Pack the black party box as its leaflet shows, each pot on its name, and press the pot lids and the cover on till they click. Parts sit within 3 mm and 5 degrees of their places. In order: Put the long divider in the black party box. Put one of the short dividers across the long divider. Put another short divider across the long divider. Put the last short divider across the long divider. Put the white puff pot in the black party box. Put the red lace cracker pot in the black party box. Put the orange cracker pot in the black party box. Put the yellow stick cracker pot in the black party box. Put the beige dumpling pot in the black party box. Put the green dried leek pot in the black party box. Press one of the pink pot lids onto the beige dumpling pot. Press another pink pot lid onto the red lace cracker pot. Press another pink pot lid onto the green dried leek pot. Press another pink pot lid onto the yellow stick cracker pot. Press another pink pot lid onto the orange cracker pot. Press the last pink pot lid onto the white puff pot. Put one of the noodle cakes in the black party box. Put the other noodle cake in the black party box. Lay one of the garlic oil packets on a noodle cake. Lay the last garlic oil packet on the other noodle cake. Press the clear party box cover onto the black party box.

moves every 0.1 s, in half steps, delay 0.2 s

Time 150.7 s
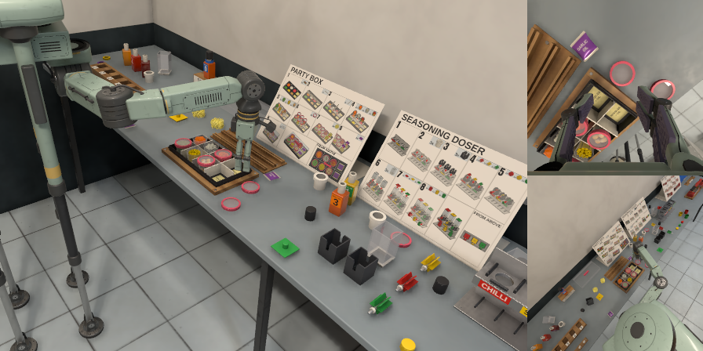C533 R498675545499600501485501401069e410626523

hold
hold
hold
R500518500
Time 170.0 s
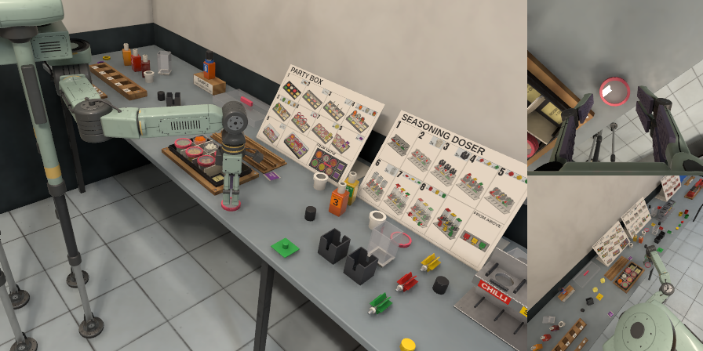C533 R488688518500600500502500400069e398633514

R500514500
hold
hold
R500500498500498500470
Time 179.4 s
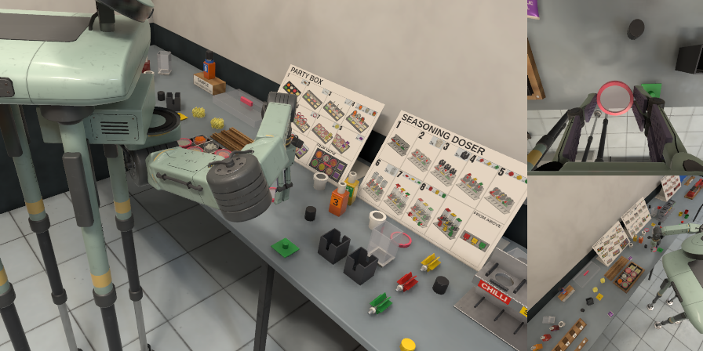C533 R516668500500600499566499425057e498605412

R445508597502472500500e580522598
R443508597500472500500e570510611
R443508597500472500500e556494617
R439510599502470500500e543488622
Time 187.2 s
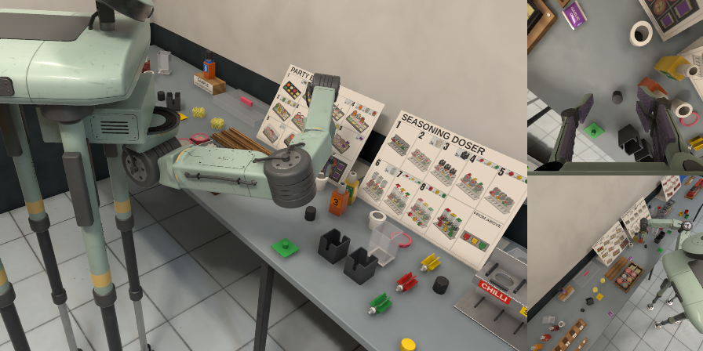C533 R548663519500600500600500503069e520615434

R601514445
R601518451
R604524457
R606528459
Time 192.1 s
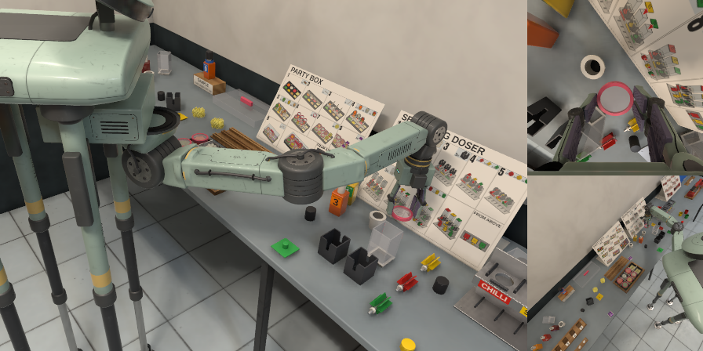C533 R604671492501600500600499503057e527621446

R407470556500498502500
R403478556e488492479
R398484557
R399490555
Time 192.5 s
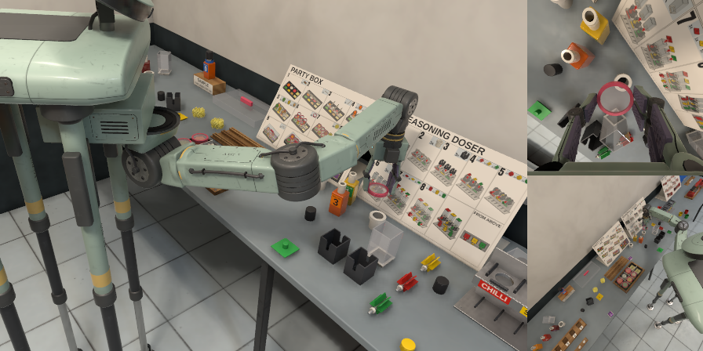C533 R587661503501600500600499503057e523615440

R399494555
R399498553
R397500553502498502500
R397500555
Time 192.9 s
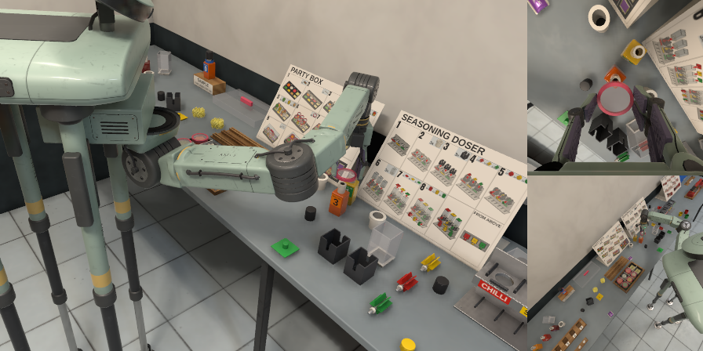C533 R566658514501600499600499504057e521613437

R397500555
R397502555
R397502555
R397502555500498502500
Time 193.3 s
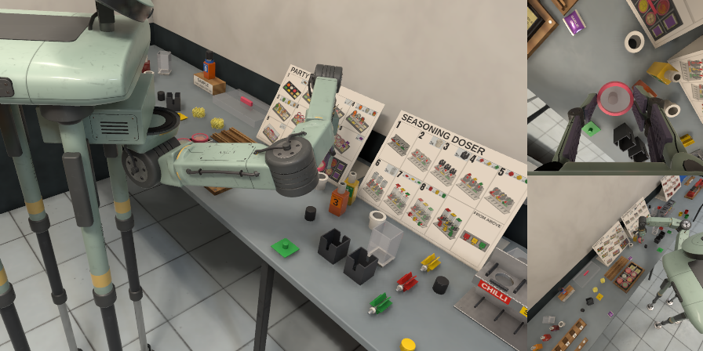C533 R545658525501600500600499505057e521611439

R396504557
R400510561
R404512562
R406518566502498502500
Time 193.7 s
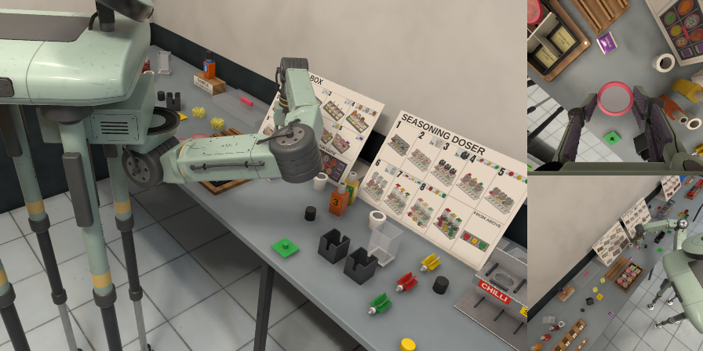C533 R523658536501600499600499506057e523607447

R410522568
R413526571
R417528571e517518600
R419534575e518540610
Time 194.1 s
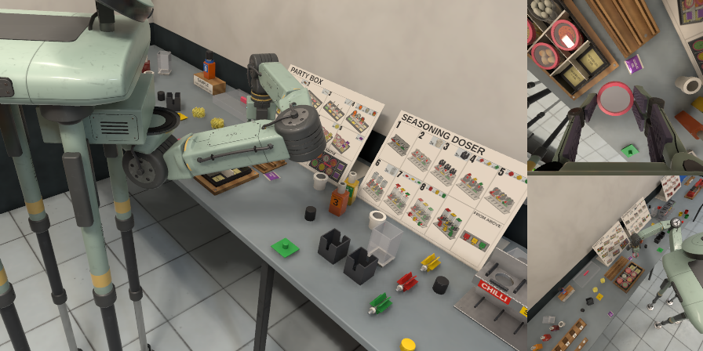C533 R504662550501600499600499506057e526603462

R423536575e508534611
R425538576
R427538576502498500500
R429540576
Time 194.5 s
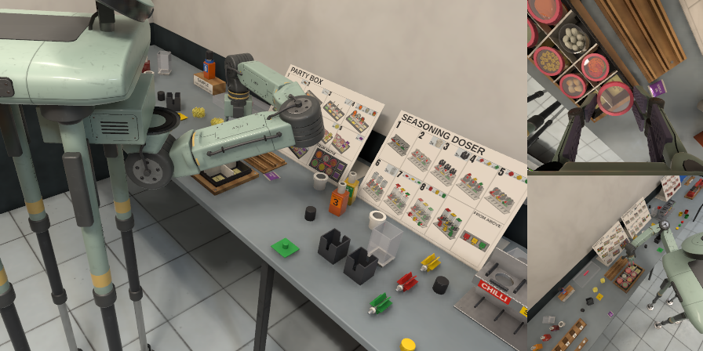C533 R487669565500600499600500506057e529608485

R435536570
R449528556
R465520537
R480512522
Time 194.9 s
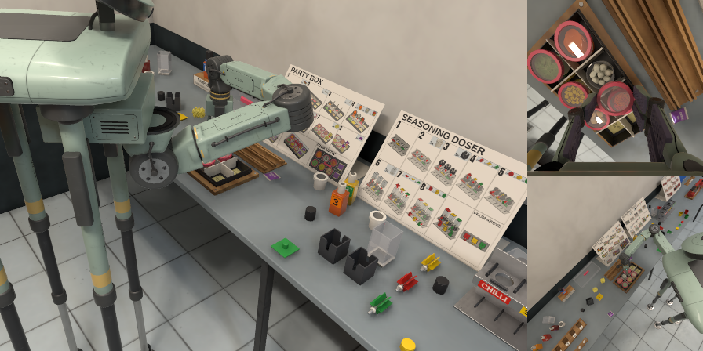C533 R472677580500600499600500507057e524610507

R489506513
R495502506
hold
R500500500
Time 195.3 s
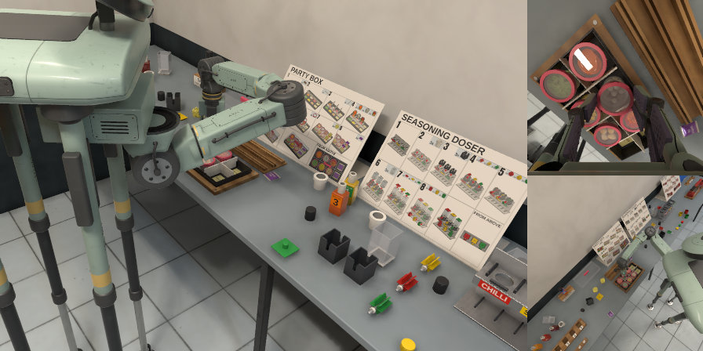C533 R467680586500600500600500507057e522611514

hold
R500500500
R500504500
R502508500
R500512500
R500512500
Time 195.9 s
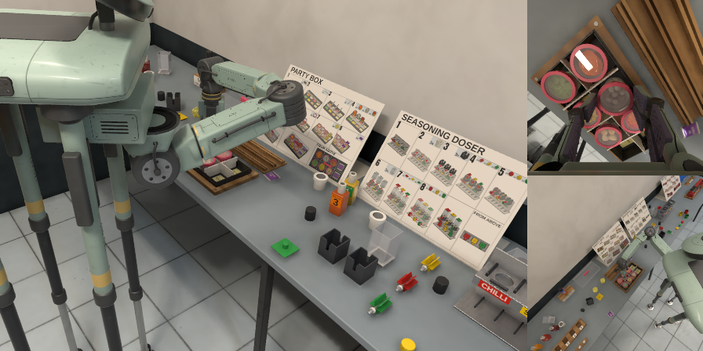C533 R467680586500600500600500507057e521611514

R500510500
R500510500
R500512500
R500512500
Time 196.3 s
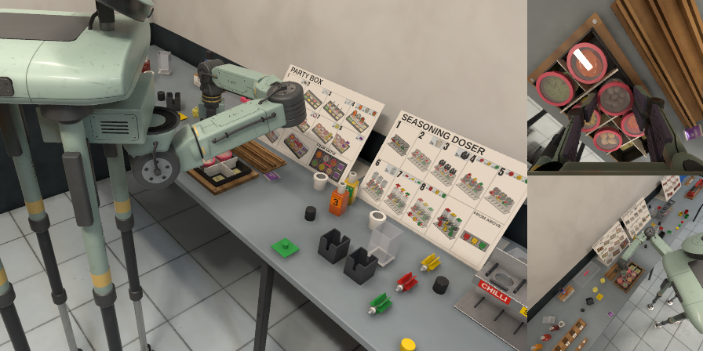C533 R467682586500600500600500507057e522612515

R500510500
R500514500
R500518500
R500520500
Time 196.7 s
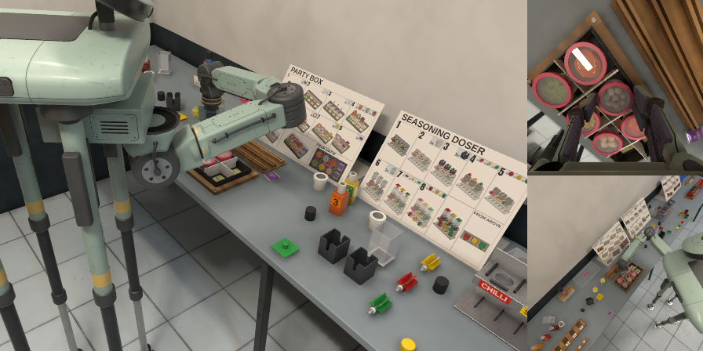C533 R467684586500600500600500507057e522613515

R500500500
hold
hold
hold
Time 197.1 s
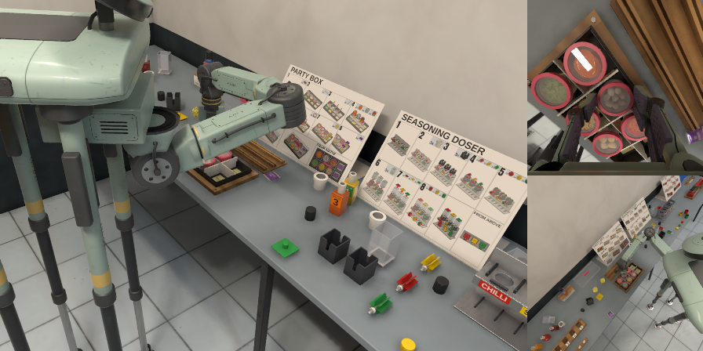C533 R467684586500600500600500507057e522613515

hold
hold
R502500500500500500510
R502500500500500500506
hold
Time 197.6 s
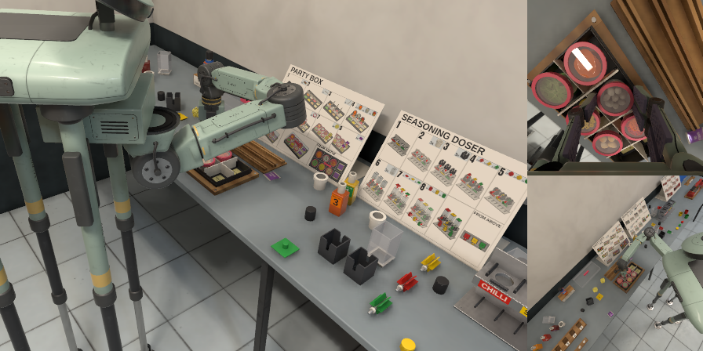C533 R467684586500600500600500507057e522613515

hold
hold
hold
R502478498500502500500
R509458495500504500500
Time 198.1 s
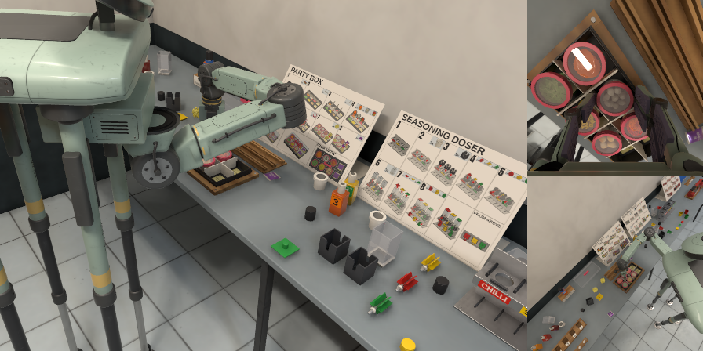C533 R467684586500600500600500507063e522613515

R538454483500510500500
R567464472500518500500
R590480464500526500500
R600492459500530500500
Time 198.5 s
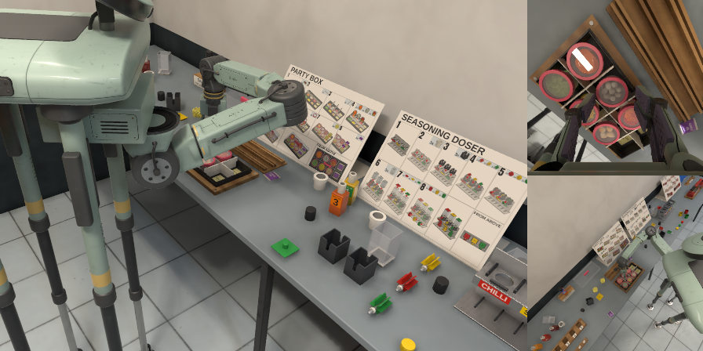C533 R470678584500600500600500504063e523610511

R602500457498532500500
R602502457498536500500
R602502457500536500500
R602502457500536500500
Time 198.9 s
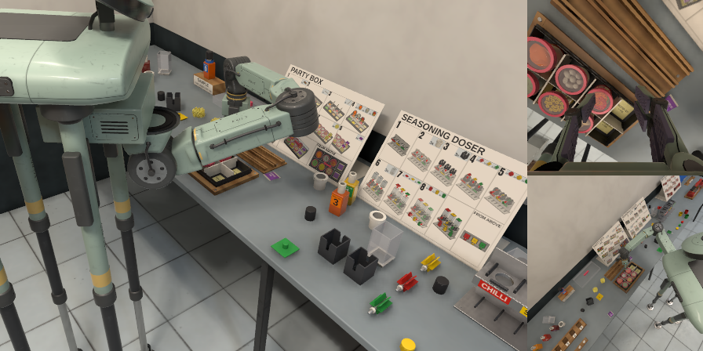C533 R490675576500600500599500483063e527609494

R604502457500538498500
R602502459498538498500
R600502459498534500500
R598502459500532500500
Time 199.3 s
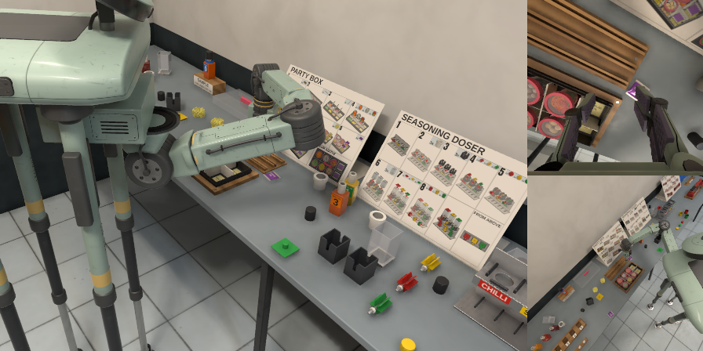C533 R511675567500600500591501458063e529609479

R592502460500526498500
R583502465500522498500
R567502474500516498500
R546502480500510500500
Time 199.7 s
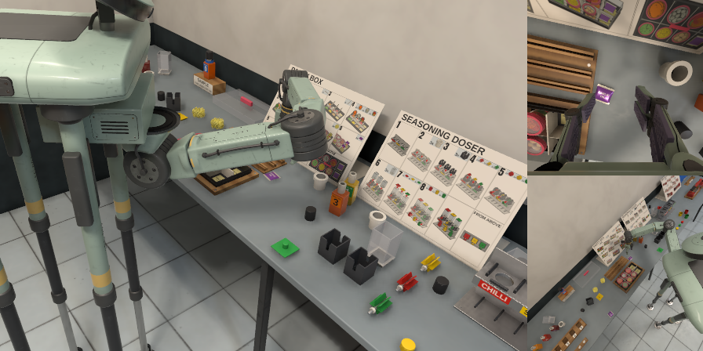C533 R531676559500600500579500438063e529610469

R523500490
hold
hold
hold
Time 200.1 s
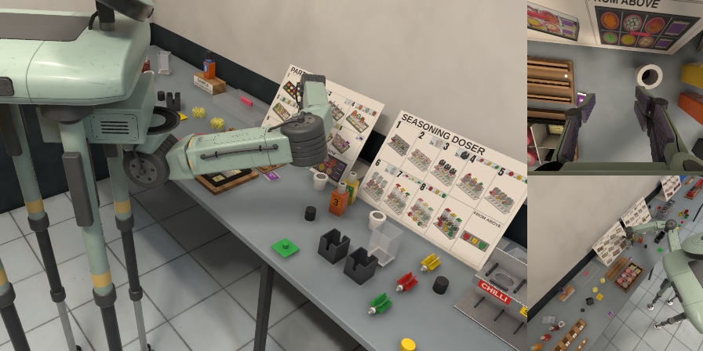C533 R542676555499600500573501432063e529610465

hold
B499503502
B497508507
B494514513
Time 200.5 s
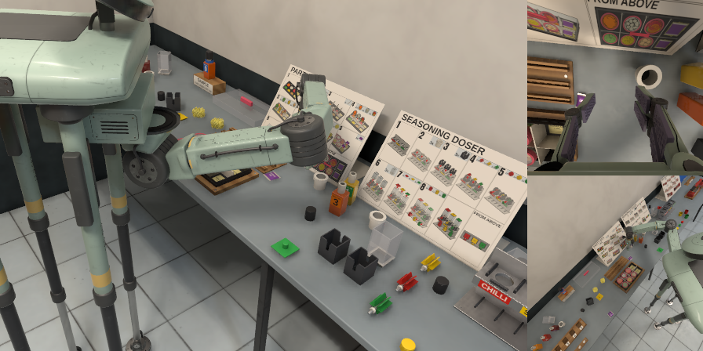C533 R542676555500600500573500432063e529610465

B491519518
B488525522
B486529526
B485533530
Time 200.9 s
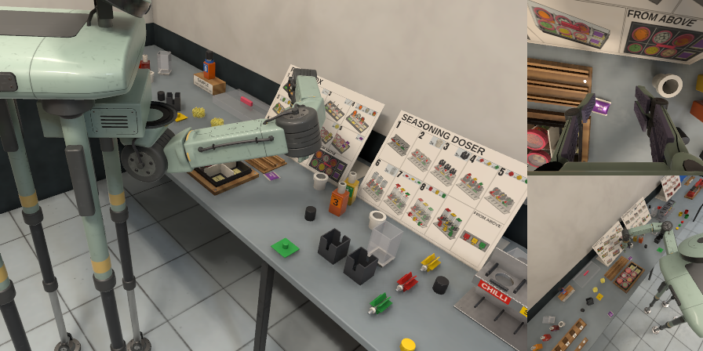C533 R535676567500600500576500435063e526610475

R500500500 B483537534
B482539536
B480541537
B479543539
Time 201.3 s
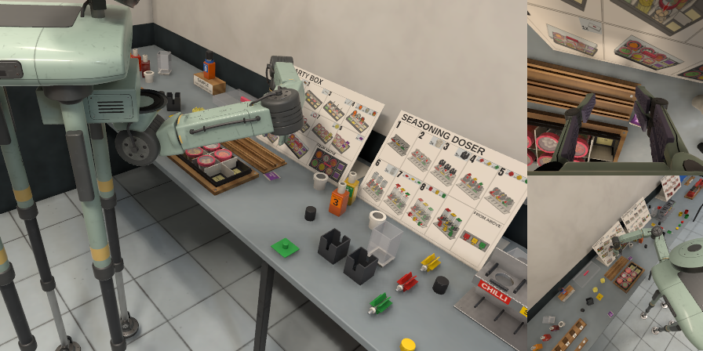C533 R518676593500600500582500442063e518610499

B479543539
B479544541
B481542538
B481541538
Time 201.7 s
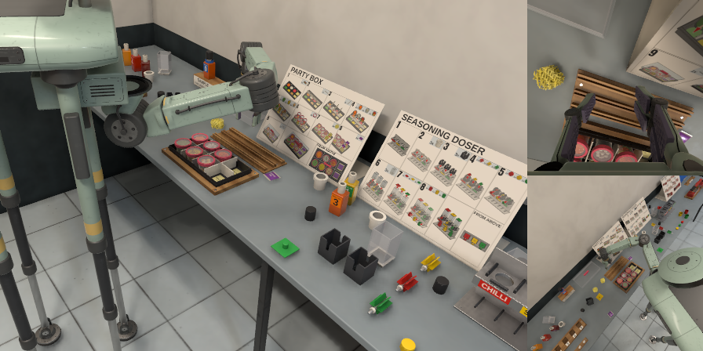C533 R493676624500600500588500452063e504610531

B482537534
B483535532
B486530528
R500500500500502500500 B488526524
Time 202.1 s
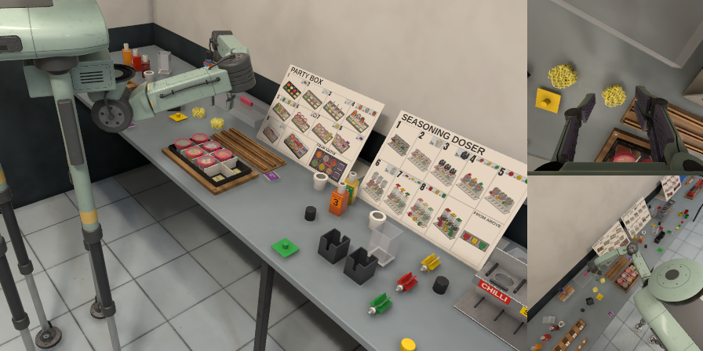C533 R467676650500600500592500461063e487610559

B490521520
B493516515
B496510509
B498505504
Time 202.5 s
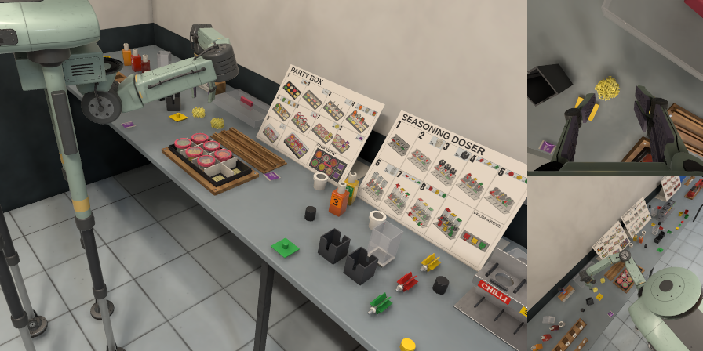C533 R449676665500600500594500467063e474610577

R502500498
hold
hold
hold
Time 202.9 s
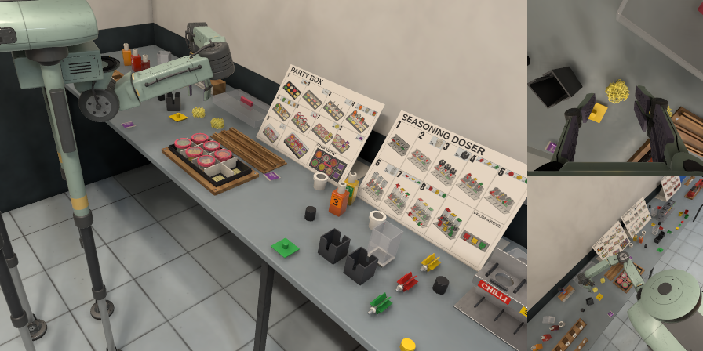C533 R446676668500600500595500468063e471610581

hold
hold
R501516488
R502534478500502500500
R502550482
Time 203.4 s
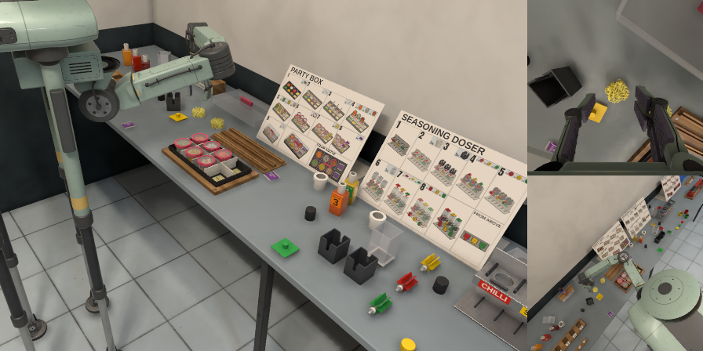C533 R446676667500600500595500468063e471610581

R501554492
R500544500
R500528500
R500514500
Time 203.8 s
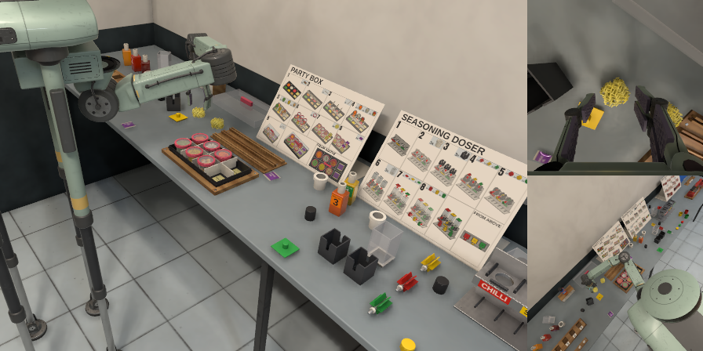C533 R446686664500600500594500467063e473614579

hold
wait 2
R500500500500500500480
hold
hold
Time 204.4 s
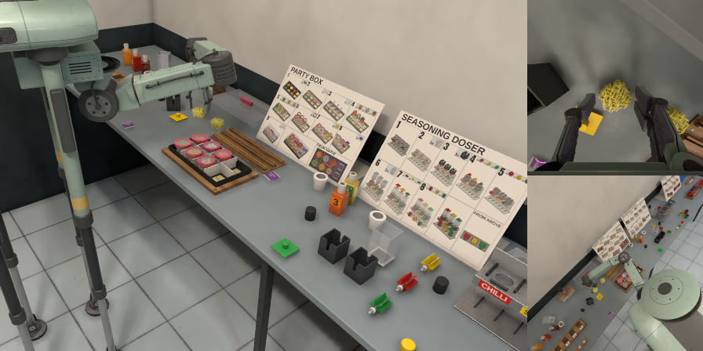C533 R446689664500600500594500467063e473616579

hold
hold
hold
hold
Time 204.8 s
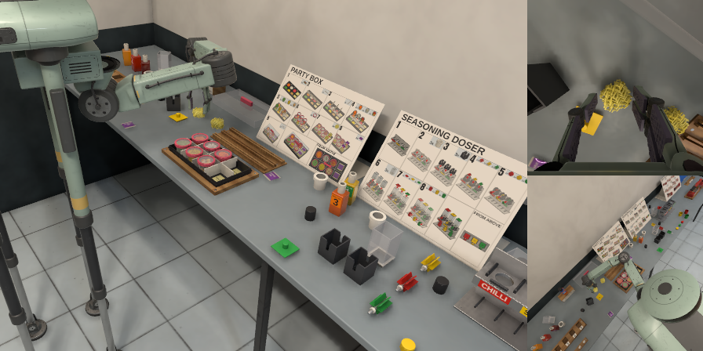C533 R446689664500600500594500467056e473616579

hold
hold
hold
R500502500500500500495
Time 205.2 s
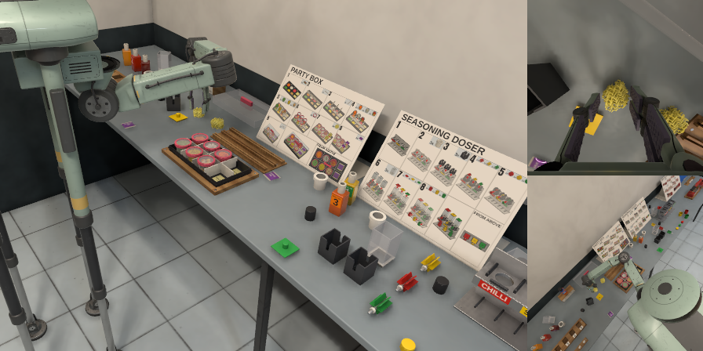C533 R446689664500600500594500467047e473616579

R500490500
R500468500
R500440498
R500418496
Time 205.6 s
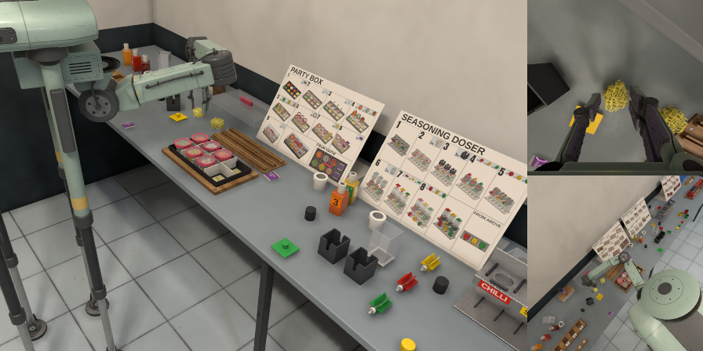C533 R446687664500600500594500467046e473615579

R510418475500498500500
R523440442500496500500
R536464415500496500500
R541484401498494500500
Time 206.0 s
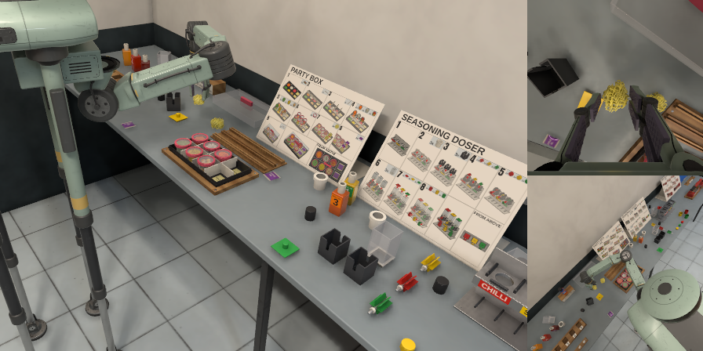C533 R447672661500600500595500468045e472608576

R541494399498494500500
R541500397498494502500
R541500397498492502500
R542500395498492500500
